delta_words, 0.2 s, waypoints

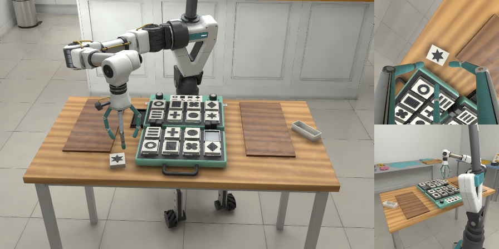R -234 880 1296, 1 100 1, -12 -1 99, 76, tips 0 -45 200, 39 22 199, -38 22 199. Base. Camera 976, 0 53 85, 100 0 0

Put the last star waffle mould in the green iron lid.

R left 24 down 26 near 25 tipnear 1 ccw 3 tipleft 1 open 1t500500500i500500500m500500500 B500500500
